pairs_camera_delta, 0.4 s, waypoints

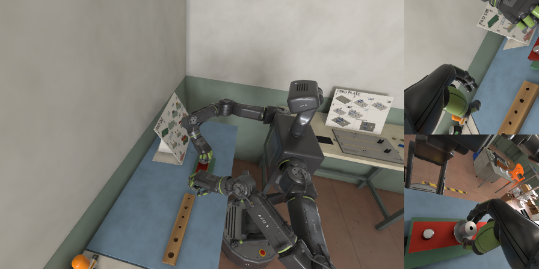R 10 126 1025, -5 76 65, 72 48 -50, 38, tips 15 20 124, 24 73 126, 6 73 125, -10 40 66, -22 39 59. L -24 221 742, -49 67 56, 67 70 -25, 24, tips 15 -27 124, 24 -66 125, 6 -67 125, -10 -41 66, -21 -39 60. Base. Camera 1758, 6 -75 -66

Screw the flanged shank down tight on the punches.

R: position x=+0 y=-1 z=+1 rotation rx=+0.6 ry=-1.2 rz=-1.1 grip=-2 thumb thumb_x=+0 thumb_y=+3 thumb_z=+0 index index_x=+0 index_y=-3 index_z=+0 middle middle_x=+0 middle_y=-2 middle_z=+0 ring ring_x=+0 ring_y=+0 ring_z=-1 little little_x=+0 little_y=+0 little_z=+0 | L: position x=+1 y=-1 z=+1 grip=-1 thumb thumb_x=+0 thumb_y=+0 thumb_z=+0 index index_x=+0 index_y=+0 index_z=+0 middle middle_x=+0 middle_y=-1 middle_z=+0 ring ring_x=+0 ring_y=+0 ring_z=-1 little little_x=+0 little_y=+0 little_z=+0 | base forward=+0 left=+0 turn_left=+0.0
